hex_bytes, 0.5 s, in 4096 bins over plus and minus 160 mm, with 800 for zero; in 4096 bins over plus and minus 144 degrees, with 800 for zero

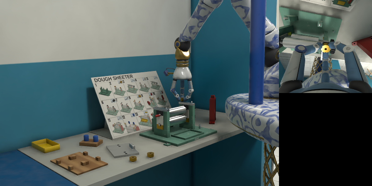R 194 254 1469, -1 100 1, 93 1 37, 18, tips 0 -17 145, 16 8 145, -14 8 145. Base. Camera 407, 0 15 99, 100 3 0

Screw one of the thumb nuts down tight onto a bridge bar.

80D8107EA7FB7FA6A1D437F36FA8639578CA8D46D288988E800800800
